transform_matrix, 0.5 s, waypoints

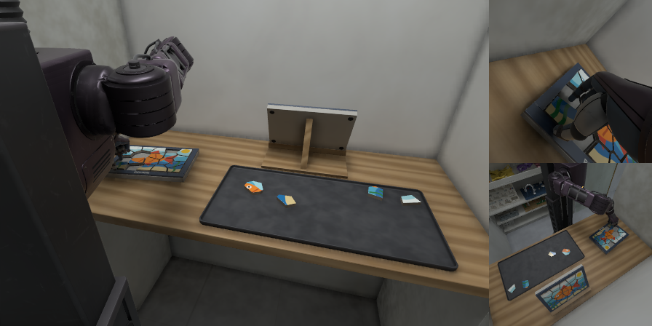R 434 83 860, 3 1 -100, 100 3 3, 30, tips 12 10 104, 12 68 106, 6 38 53, -9 36 47, -18 35 43. Base. Camera -356 -315 1307, 87 -1 -50, -2 -100 0
matrix: -0.032 0.999 0.029 0.434 0.999 0.032 0.007 0.083 0.006 0.029 -1.000 0.860; gripper: 0.030; thumb: 0.012 0.010 0.104; index: 0.012 0.068 0.106; middle: 0.006 0.038 0.053; ring: -0.009 0.036 0.047; little: -0.018 0.035 0.043
base: 0.000 0.000 0.000

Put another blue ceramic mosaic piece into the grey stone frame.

matrix: -0.054 0.998 0.024 0.458 0.999 0.054 0.003 0.011 0.002 0.024 -1.000 0.886; gripper: 0.045; thumb: 0.012 0.000 0.104; index: 0.012 0.079 0.106; middle: 0.006 0.036 0.061; ring: -0.009 0.034 0.052; little: -0.017 0.032 0.048
